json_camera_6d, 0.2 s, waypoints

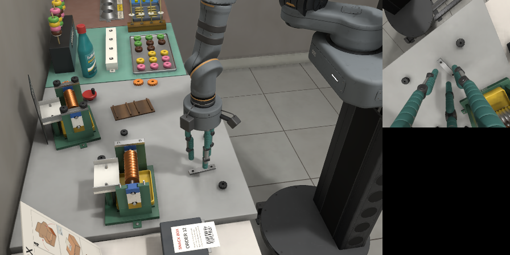R 30 85 1106, 0 77 64, 31 61 -73, 45. Base. Camera 821, 0 -77 -64
{"arm": {"position": [0.030, 0.085, 1.106], "rotation": [0.950, -0.200, 0.239, 0.312, 0.606, -0.732], "gripper": 0.045}, "base": [0.000, 0.000, 0.000]}

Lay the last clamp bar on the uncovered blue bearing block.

{"arm": {"position": [0.030, 0.100, 1.120], "rotation": [0.948, -0.202, 0.245, 0.317, 0.599, -0.735], "gripper": 0.045}, "base": [0.000, 0.000, 0.000]}
